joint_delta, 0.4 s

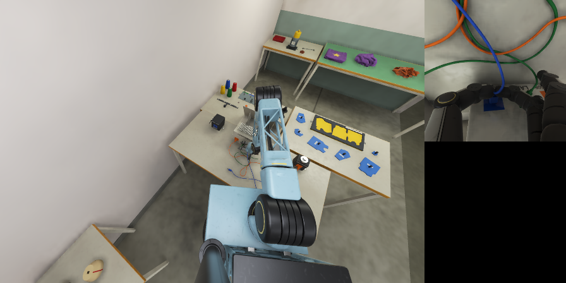R joints -1 81 -10 104 -20 -30 -46, 677 -80 42, 40 0 -91, 36 92 16, 0, tips 0 -13 156, 30 95 176, 0 9 158, -30 99 175. Torso joints 874. Base. Camera 7 211 1211, 53 5 -85, 9 -100 0

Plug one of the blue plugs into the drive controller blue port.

R503498501496493501500500t500519488i500501500m500470478r500498501
